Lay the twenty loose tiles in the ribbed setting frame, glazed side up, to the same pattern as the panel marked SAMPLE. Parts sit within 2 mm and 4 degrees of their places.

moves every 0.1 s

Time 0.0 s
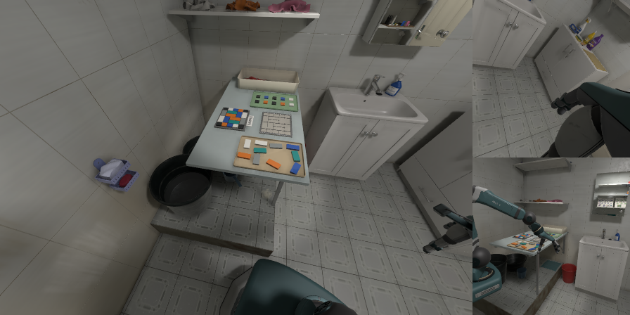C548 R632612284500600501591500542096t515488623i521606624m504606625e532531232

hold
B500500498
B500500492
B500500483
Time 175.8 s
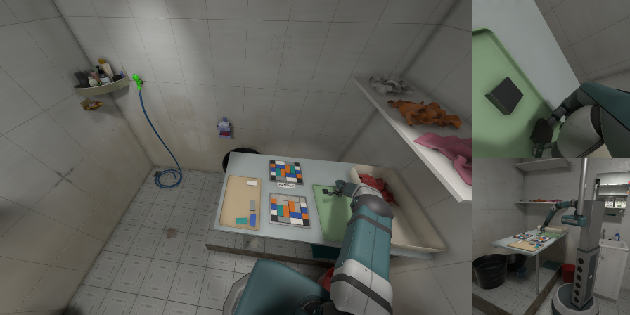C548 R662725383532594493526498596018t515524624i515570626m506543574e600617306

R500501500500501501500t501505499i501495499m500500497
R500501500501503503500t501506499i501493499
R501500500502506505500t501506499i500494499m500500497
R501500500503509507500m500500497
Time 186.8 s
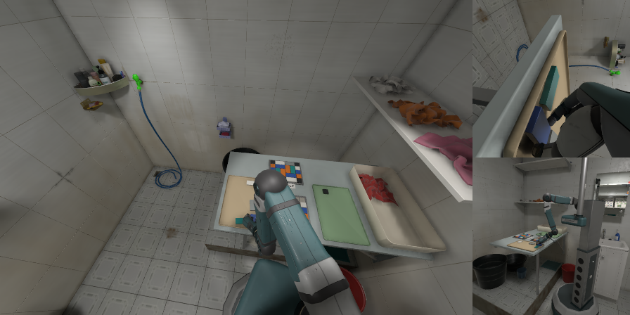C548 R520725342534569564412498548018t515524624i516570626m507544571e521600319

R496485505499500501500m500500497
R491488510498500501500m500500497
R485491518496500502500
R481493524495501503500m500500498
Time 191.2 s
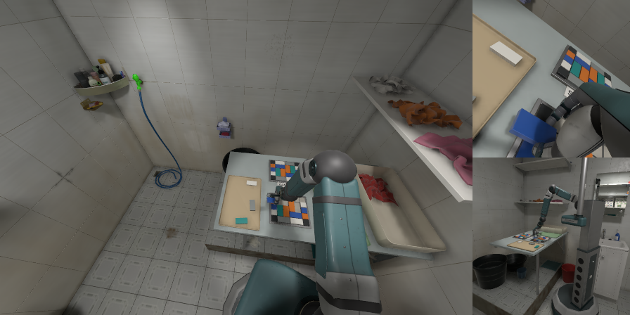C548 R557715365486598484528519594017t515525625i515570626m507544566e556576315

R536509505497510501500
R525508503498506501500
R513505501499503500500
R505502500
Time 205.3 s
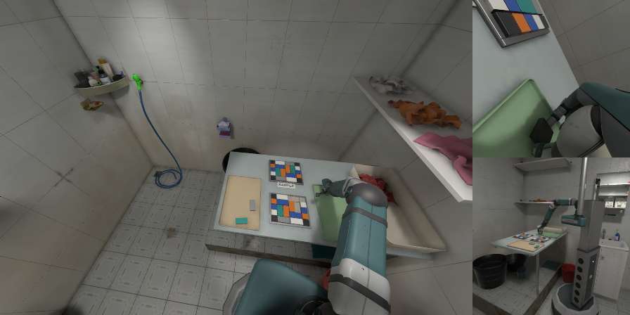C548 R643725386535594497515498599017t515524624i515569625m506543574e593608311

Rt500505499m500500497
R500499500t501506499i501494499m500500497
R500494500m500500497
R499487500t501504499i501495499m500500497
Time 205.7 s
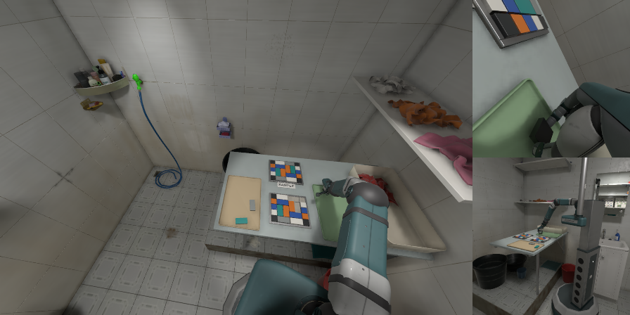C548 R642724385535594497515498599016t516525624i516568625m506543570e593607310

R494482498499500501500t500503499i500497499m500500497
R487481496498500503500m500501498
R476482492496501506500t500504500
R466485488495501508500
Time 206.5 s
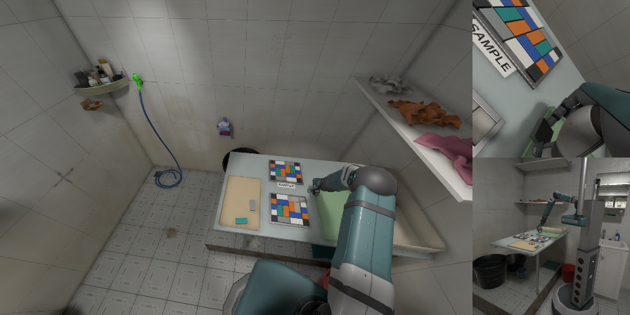C548 R616714376517597484516513598017t516525625i515569625m506544568e584587311

R458506487493500507500t500505499i500495499
R463508488493500506500t501506499i501494499m500500499
R471510491495501505500t501505499i501495500
R481509495497501503500
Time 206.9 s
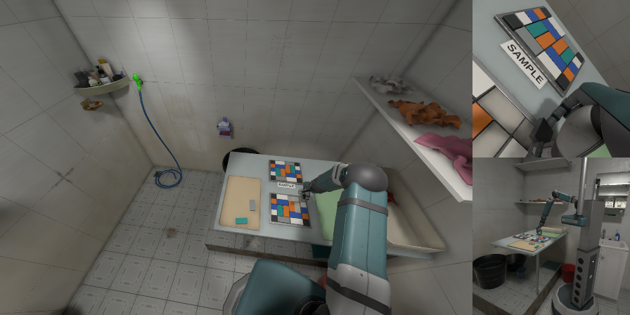C548 R602718372509597476515522596017t516525624i515569625m506544567e579585313

R490506497t500504499i500496499
R496502499t500503499i500496499
Rm500500501
hold
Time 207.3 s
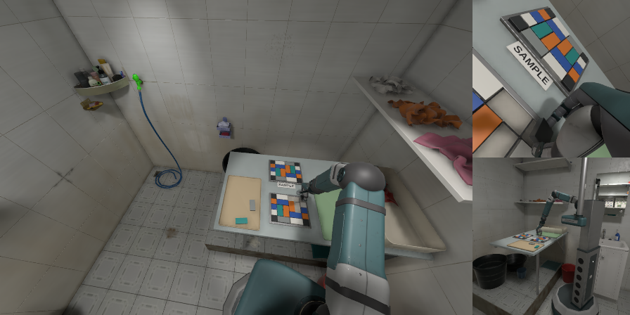C548 R600719371509597476515523596017t516524624i515568625m506544567e578586313

hold
R500502500504498498500
R500505500507497496500
R500508499505498497500
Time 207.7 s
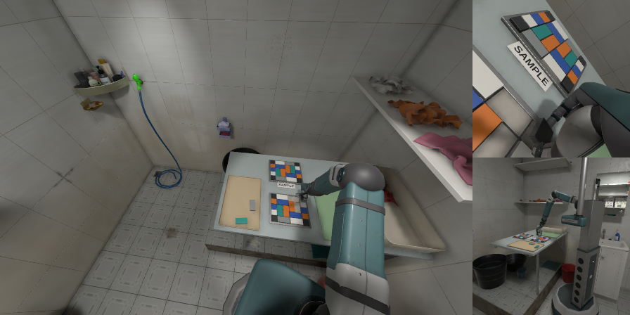C548 R600720372513597482513517598017t516524624i515568625m506544567e578586314

R500508499
R500506500
R501504501
R502502501
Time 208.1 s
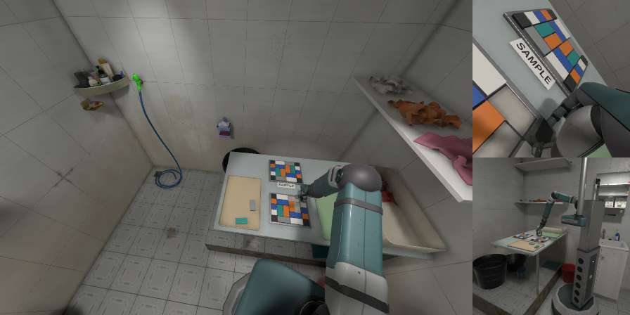C548 R600723372513598482513516598017t516524624i515569625m506544567e578588314

R503501501
hold
R501500500i500497500
Rt500501500i500499500
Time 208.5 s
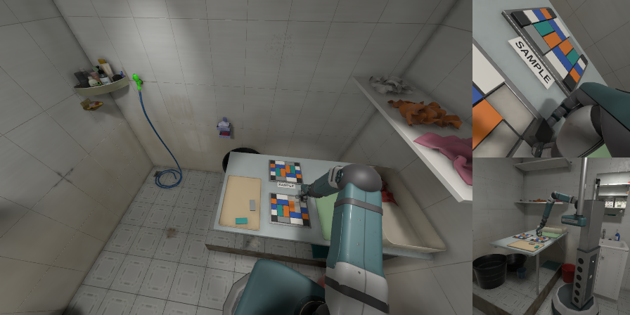C548 R601723372513597482513516598017t516524624i515568625m506544567e578589314

Rt500499500i500501500
Rt500497500i500503500
Rt500497500i500503500
hold
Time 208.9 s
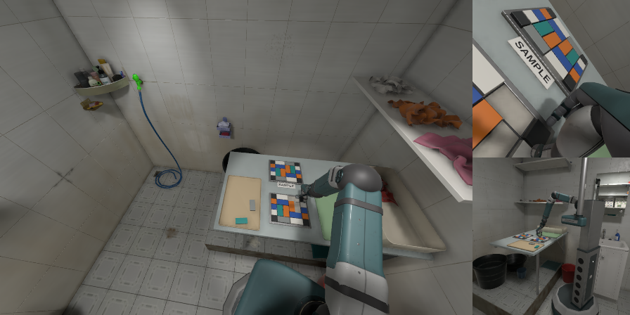C548 R601723372513597482513516598021t516521624i515571625m506544568e578589314

R501500500t500499500i500502500
Ri500502500m500499503
R500500500m500499505
Rm500500505
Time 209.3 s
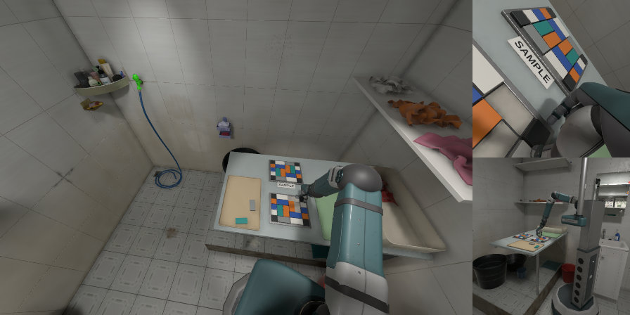C548 R601723372513597482513516598022t516521624i515573626m506543571e578589314

hold
Rm500500502
Rt499499500
R500499500t499497500i500502500m500500501
R500494500
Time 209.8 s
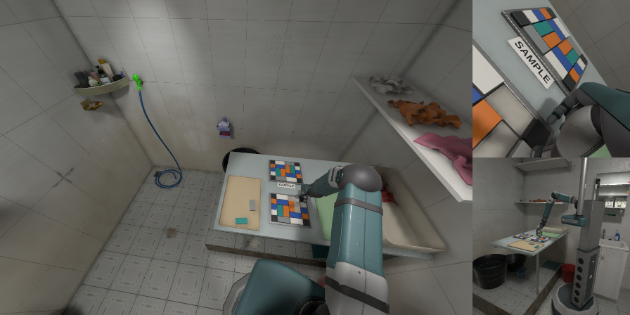C548 R601723372513597482513516598025t515519624i515575626m506543574e578589314

R499489499t500496500i500503500
R490488496501500500500
R479489493502499501500
R466492488502498501500
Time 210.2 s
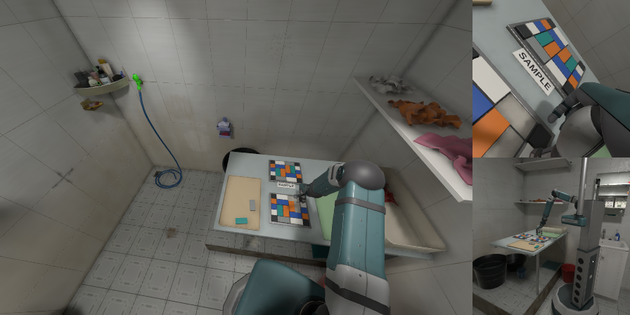C548 R597718371513598484513515598029t515517624i515577626m506543574e576583313

R457493484502497502500
R451494482502496502500
R449496482503495502500
R448497482503495503500
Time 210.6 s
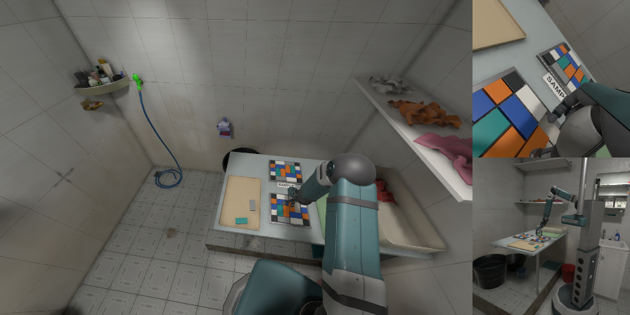C548 R574716363511599489505510599029t515516624i515577626m506543574e566577313

R448498482502495503500
R448499481502494503500
R448499482502493503500
R447500482502493503500
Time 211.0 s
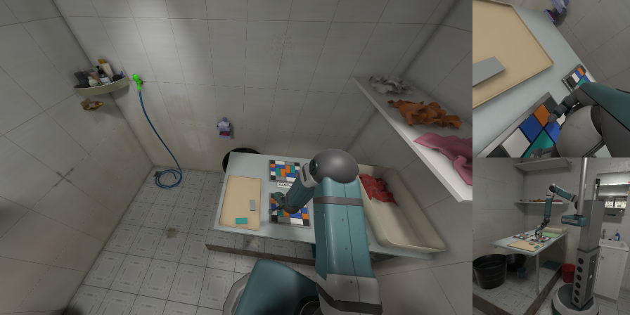C548 R553715355508599493496507600029t515516624i515577626m506543574e554574314

R447501481502493504500
R447502481502492504500
R447503482502492504500
R447504482502492504500
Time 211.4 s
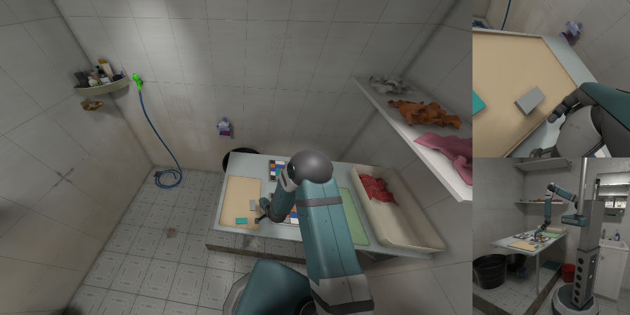C548 R531716348503600497484503599029t515516624i515577626m506543574e540574314

R447504481502491504500
R450505482502491504500
R455507484502492504500
R465508487501494504500
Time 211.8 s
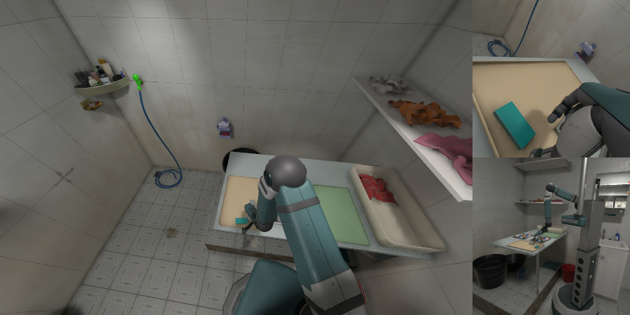C548 R511718341498600500472499596029t515516624i515577626m506543574e526577313

R475507491500496503500
R487505495
R495502498
hold
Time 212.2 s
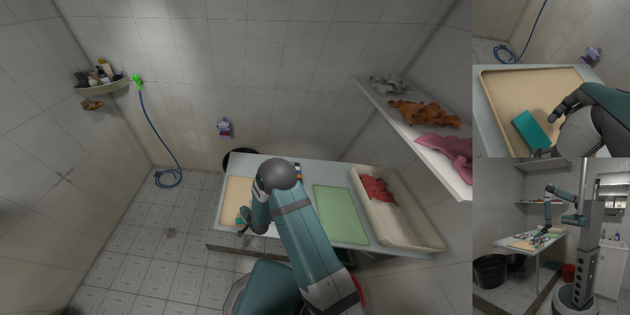C548 R506720339497600500470499595029t515516624i515577626m506543574e521580312

hold
R500507500
R500513500501500500500t500506500i500495500
R500513500
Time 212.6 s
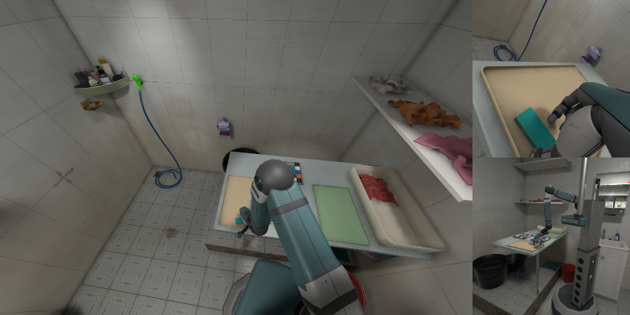C548 R506724339496600501470498595026t515519624i515575626m506543574e520583313

R500508500i500494500
R501504500t500504500i500494500
Rt500504500i500494500
R500500500i500494500
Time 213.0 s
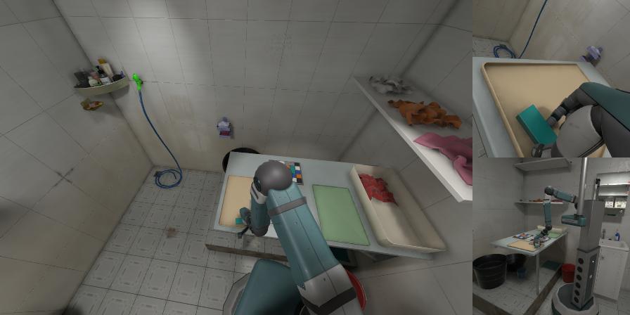C548 R506725339496600501470498595019t515523624i515569626m506543574e520585314

Rt500502499i500497499
Rt500505499i501494498m500500497
R501500500499503502500
R501500500498508505500t501507499i501493499m500500497
